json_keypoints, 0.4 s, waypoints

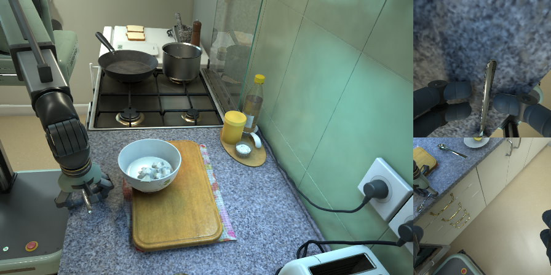R 544 -12 350, 37 50 -78, 73 -68 -10, 126, tips 0 -75 146, 12 74 147, -12 74 147. L 489 375 2, -19 1 -98, 40 -91 -9, 20, tips 0 19 129, 12 -18 130, -12 -18 130. Camera 999 500 600, -76 24 -61, 20 97 12
{"right": {"points": [499.8, -71.7, 444.3, 490.5, 38.1, 357.2, 596.7, -61.2, 343.1], "thumb": [0.0, -74.9, 145.6], "index": [11.5, 73.6, 146.7], "middle": [-11.5, 73.6, 146.7]}, "left": {"points": [512.2, 374.2, 119.7, 497.0, 357.2, 0.2, 481.1, 393.6, 3.6], "thumb": [0.0, 19.1, 129.2], "index": [11.5, -17.8, 130.0], "middle": [-11.5, -17.8, 130.4]}}

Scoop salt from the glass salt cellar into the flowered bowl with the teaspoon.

{"right": {"points": [499.7, -71.8, 444.3, 490.4, 38.0, 357.2, 596.6, -61.3, 343.2]}, "left": {"points": [513.8, 370.4, 118.4, 494.2, 364.0, -0.6, 483.7, 388.1, 2.8], "thumb": [0.0, 13.2, 129.2], "index": [11.5, -11.0, 130.1], "middle": [-11.5, -9.3, 130.4]}}
